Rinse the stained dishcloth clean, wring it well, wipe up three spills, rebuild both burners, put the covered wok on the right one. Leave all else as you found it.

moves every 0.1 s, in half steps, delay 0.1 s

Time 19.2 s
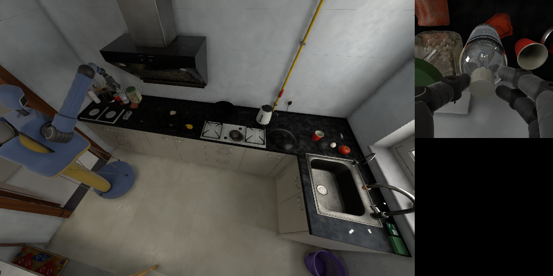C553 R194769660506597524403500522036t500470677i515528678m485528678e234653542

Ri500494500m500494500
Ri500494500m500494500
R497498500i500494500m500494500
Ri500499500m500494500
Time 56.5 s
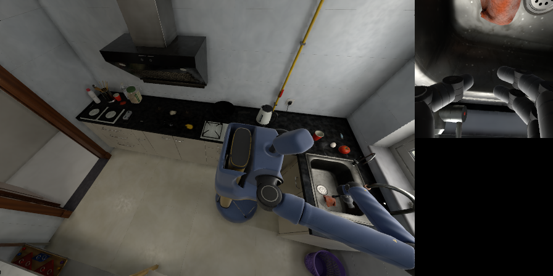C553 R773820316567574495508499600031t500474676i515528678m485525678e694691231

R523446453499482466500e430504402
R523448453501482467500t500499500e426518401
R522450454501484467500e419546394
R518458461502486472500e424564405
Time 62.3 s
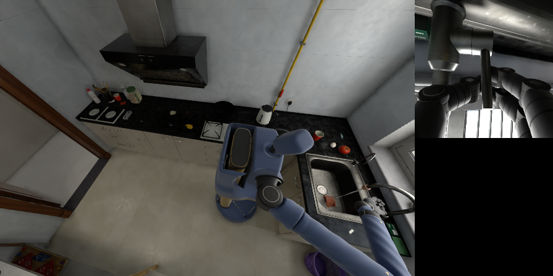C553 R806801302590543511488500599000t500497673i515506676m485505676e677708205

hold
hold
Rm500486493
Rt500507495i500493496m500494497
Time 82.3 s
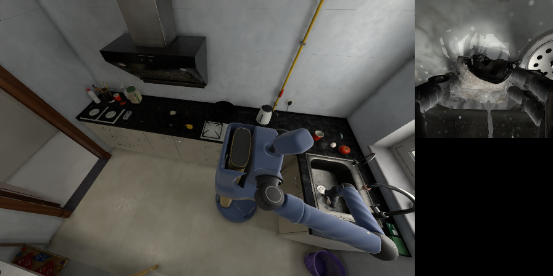C553 R770869326533594494523499597072t500452676i515546678m485547678e703733245

hold
hold
hold
hold
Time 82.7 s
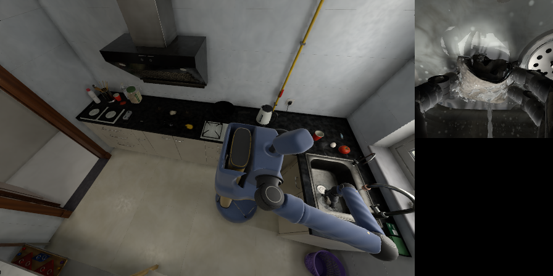C553 R770869326533594494523499597072t500452676i515546678m485547678e703733245

Ri500498500
hold
hold
hold
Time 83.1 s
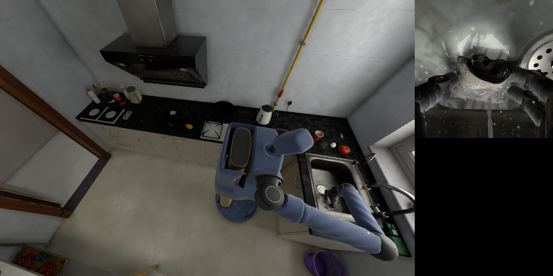C553 R770869326533594494523499597072t500452676i515546678m485547678e703733245

Ri500498501
hold
hold
Ri500499501
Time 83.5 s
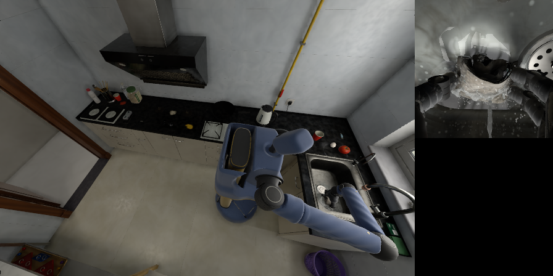C553 R770869326533594494523499597072t500452676i515546678m485547678e703733245

hold
hold
hold
hold
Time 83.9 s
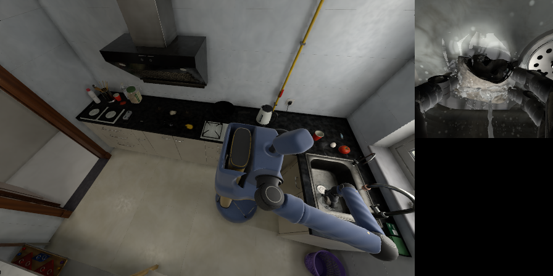C553 R770869326533594494523499597072t500452676i515546678m485547678e703733245

hold
hold
hold
hold
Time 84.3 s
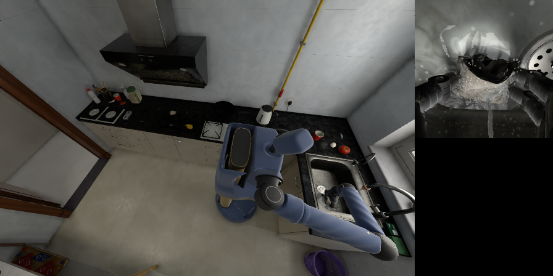C553 R770869326533594494523499597072t500452676i515546678m485547678e703733245

hold
Ri500500501
hold
R493494502t500505500i500495500m500495500
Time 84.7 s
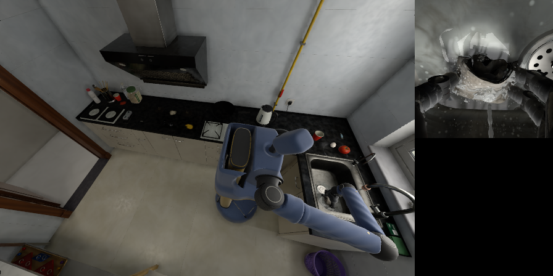C553 R770869326533594494523499597072t500452676i515546678m485547678e703733245

R485472505
R476444508t500505500i500495500m500495500
R468414511t500505500i500495500m500495500e501444493
R462400508498498496500t500505500i500495500m500495500e495432485
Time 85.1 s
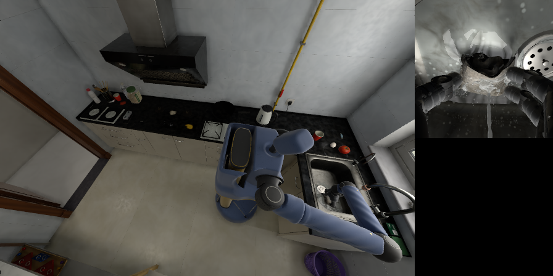C553 R767861327533594493522500597062t500457677i515542678m485542678e703730244

R467394494497492486500t500505500i500495500m500495500
R474396475495488479500t500505500i500495500m500495500
R479400464495484476500t500505500i500495500m500495500
R486402459495484473500t500505500i500495500m500495500e455440429
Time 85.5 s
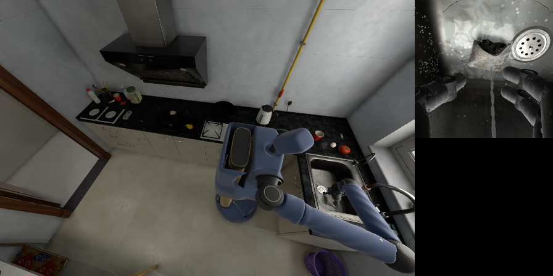C553 R761840324544589493516499599051t500463677i515536678m485536678e700716237

R496410455497484469500t500505500i500495500m500495500e449452423
R508418455496484466500t500505500i500495500m500495500e442472416
R520430453498484465500t500505500i500495500m500495500e433494408
R529442453501484465500t500505500i500495500m500495500e423506401
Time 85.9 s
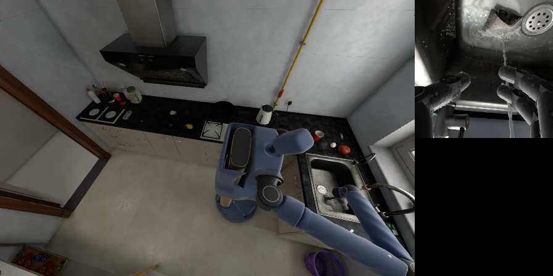C553 R761821314564577498504500600039t500469677i515530678m485531678e690705221

R534450450501486465500t500505500i500495500m500495500e413516400
R540448452501486465500t500505500i500495500m500495500e409522404
R550450457501486465500t500505500i500495500m500495500e410548409
R560454463502488466500t500505500i500495500m500495500e422566422
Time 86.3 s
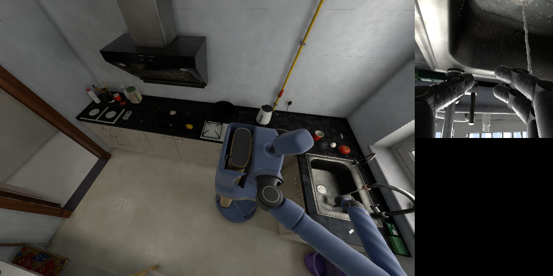C553 R770810304580559505494500600027t500475676i515524678m485525678e675706203

R574464474504492473500t500505500i500495500m500495500
R579474487502494480500t500505500i500495500m500495500
R571484499501494484500t500505500i500495500m500495500
R551490502t500505500i500495500m500495500e510510507
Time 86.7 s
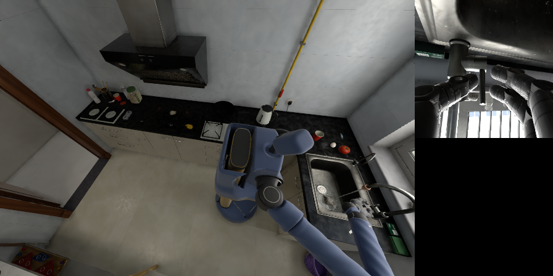C553 R785803300588546510489500599015t500482676i515518678m485519678e666714194

R524494501t500505500i500495500m500495500
R507494501t500505500i500495500m500495500
Rt500505500i500494500m500495500
Rt500505500i500494500m500495500
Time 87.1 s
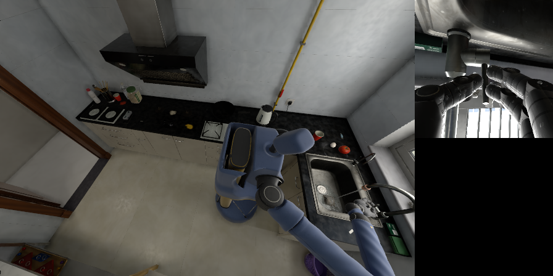C553 R790802299589543511488500599003t500488676i515512678m485513678e667715195

Ri500495500m500495500
Rt500502499i500498499m500498499
R500498506t500509496i500492497m500493497
Rt500517491i500486493m500487494
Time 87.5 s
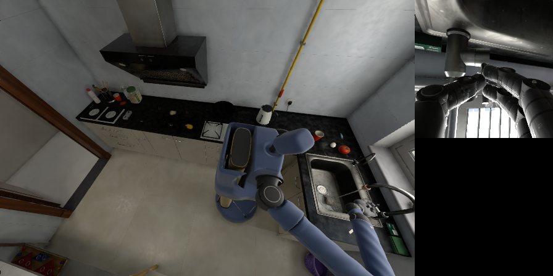C553 R790802299590543511488500599000t500492676i515507678m485508678e667715195

Rt500522488i500483491m500483492
Rt500514493i500488494m500489495
Rt500508497i500493498m500494498
Rt500501500i500498500m500499500
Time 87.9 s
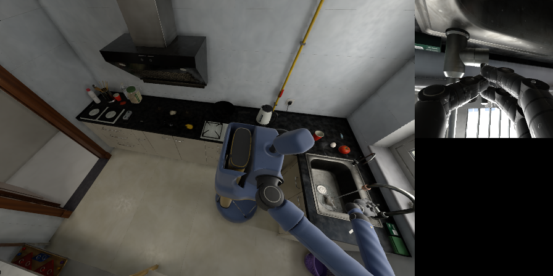C553 R790803300590543511488500599000t500496674i515505677m485505676e668715196

Rt500498501i500501501m500502501
Rt500498500
hold
hold
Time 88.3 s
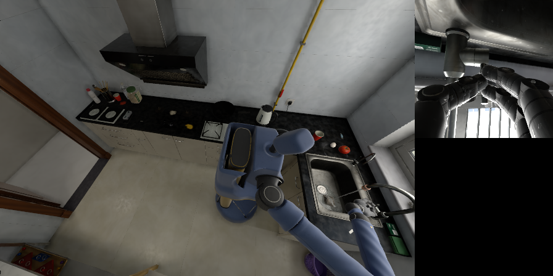C553 R790803300590543511488500599000t500493675i515506678m485507677e668715196

Rt500501500i500499499m500499500
hold
hold
R506492503
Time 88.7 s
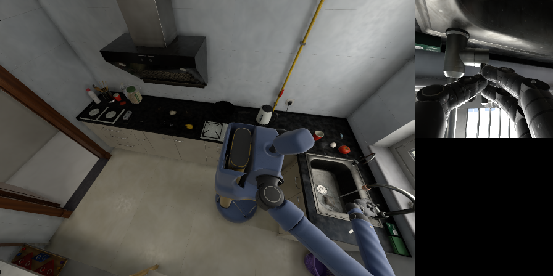C553 R790803300590543511488500599000t500493676i515506678m485507678e668715196

R516484504
R524478507i500499500
R527478507
R530480506
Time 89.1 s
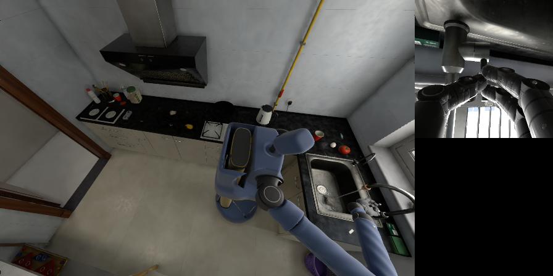C553 R794800300590543511488500599000t500493676i515506678m485507678e669714197

R531484505e513496512
R531490505e514498514
R530494506e516498515
R526494502
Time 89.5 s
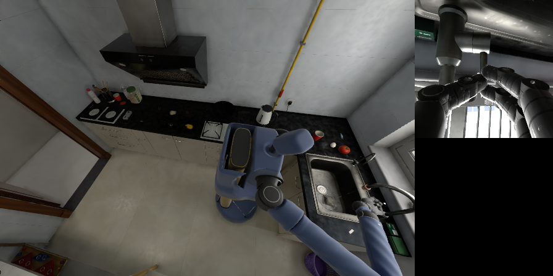C553 R800798301589543512487500599000t500493676i515506678m485505676e672713199

hold
R523492500
hold
hold
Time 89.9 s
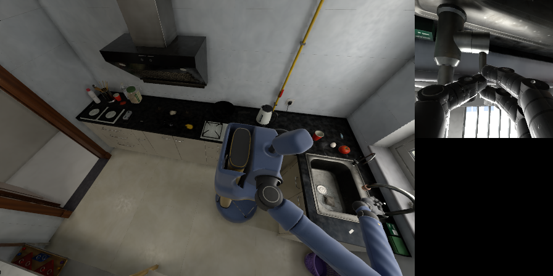C553 R800798302589543512487500599000t500493676i515506678m485504675e672713200

Rm500502503
hold
Ri500498499
Rm500503503
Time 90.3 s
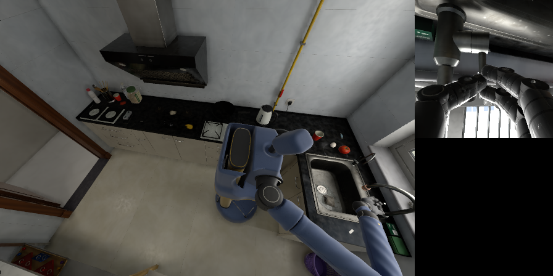C553 R800798302589543512487500599000t500493676i515506678m485504674e673713200

Rt500501499
Rt500500499
hold
hold
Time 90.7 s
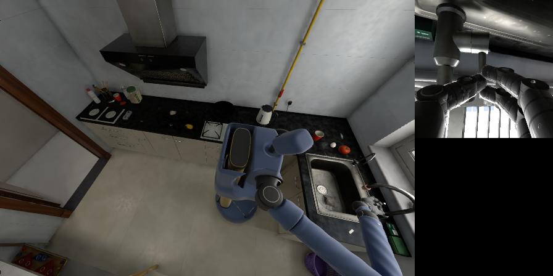C553 R800798302589543512487500599000t500492675i515505677m485504674e673713200

Rt500501500i500499500
R517490497t500500501m500504504
R497490494t500490502i500509501m500513505
R470492494t500474502i500525502m500527505
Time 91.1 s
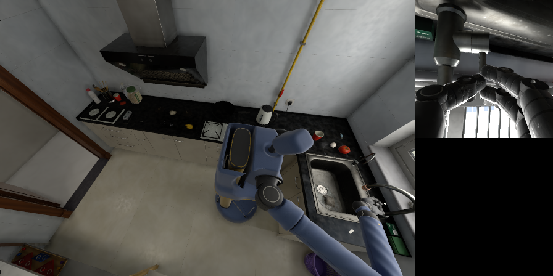C553 R800798302590543512487500599000t500492676i515505678m485505674e672713200

R436506500500504506500t500469501i500530501m500532503e478500479
R411522512500506514500t500472499i500531499m500530500e486500486
R417536526499508521500t500482499i500521499m500520499e511498508
R433552535499510530500e536502532
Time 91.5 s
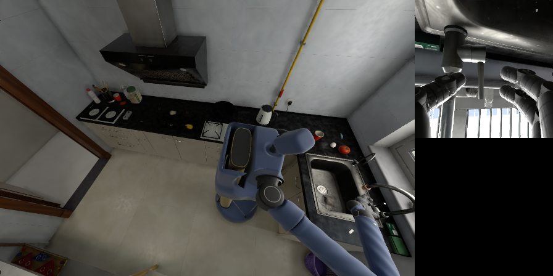C553 R787801302587548509490499599057t500459677i515537678m485539679e669713197

R444554541498512534500m500504500e556500551
R446558542498514537500e565500565
R447556541498514537500
R448558539498514537500
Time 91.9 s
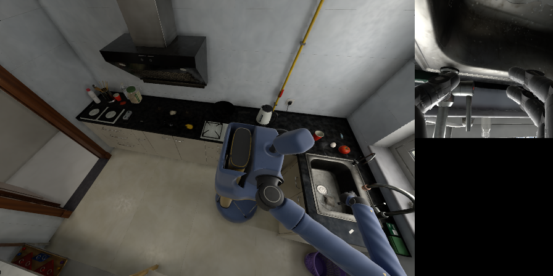C553 R775813310574567503498498600070t500453676i515545678m485546678e678713206

R453566541498516537500
R461574543499516535500e561522578
R474584544499516533500e557532579
R484590543501516531500e548546574
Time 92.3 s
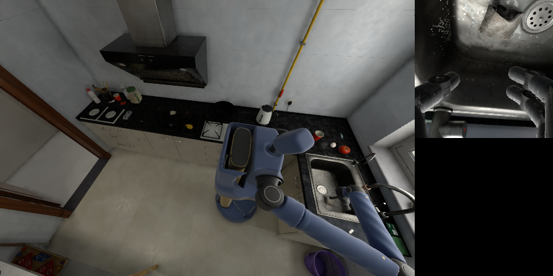C553 R766829318556583496509499600070t500453676i515545678m485546678e690716220

R494592541502516530500e541554567
R501586537503514525500e531558563
R501572531502512518500e524552550
R500550523502508513500e515538536
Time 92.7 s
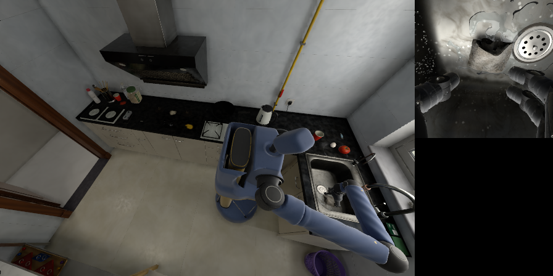C553 R765849325538592493520500598070t500453676i515545678m485546678e699726235

R499526513502504507500
R499504504
hold
hold
